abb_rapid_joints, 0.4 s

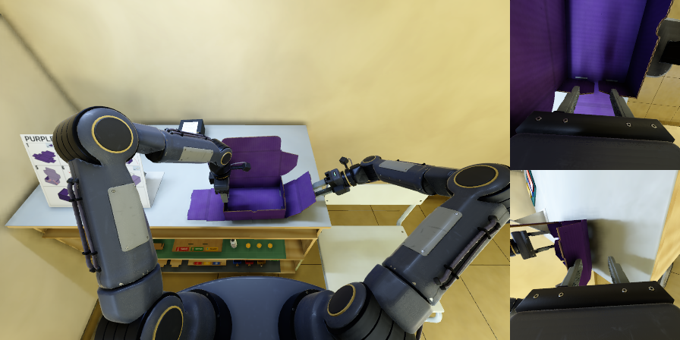R joints 42 52 24 84 11 62 -32, 487 -233 76, -2 79 -62, 2 -62 -79, 48. L joints -6 45 9 98 -37 47 -48, 480 115 82, 1 1 -100, -100 -4 -1, 58. Torso joints 572. Base. Head 0 50. Camera 48 -1 741, 64 0 -77, 0 -100 0
T_ROB_R: MoveAbsJ [42.1,51.8,24.4,84.3,10.6,61.8,-31.6], vmax, fine, tool0;
T_ROB_R: g_MoveTo 47.9;
T_ROB_L: MoveAbsJ [-5.7,45.1,8.8,98.3,-37.0,47.3,-48.0], vmax, fine, tool0;
T_ROB_L: g_MoveTo 57.9;
Set_torso [572.5];
Set_base [0.0,0.0,0.0];
Set_head [0.1,50.4];

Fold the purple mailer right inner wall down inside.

T_ROB_R: MoveAbsJ [39.4,51.7,26.8,89.5,13.8,56.6,-29.9], vmax, fine, tool0;
T_ROB_R: g_MoveTo 67.7;
T_ROB_L: MoveAbsJ [-6.3,46.7,8.8,97.9,-36.8,46.5,-47.3], vmax, fine, tool0;
T_ROB_L: g_MoveTo 61.1;
Set_torso [571.5];
Set_base [0.0,-0.1,0.0];
Set_head [0.1,50.2];
